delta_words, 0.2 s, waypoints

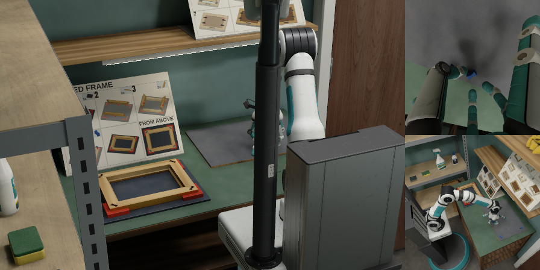R 208 930 1830, 0 100 0, 98 0 -18, 44, tips 0 -30 146, 113 -37 129, 17 24 146, -18 24 146, -111 -36 131. Base. Camera 976, -1 44 90, 100 2 0

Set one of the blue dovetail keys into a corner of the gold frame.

R left 1 away 1 close 1t500500500i500500500m500500500r501500500l498499498 B500500500
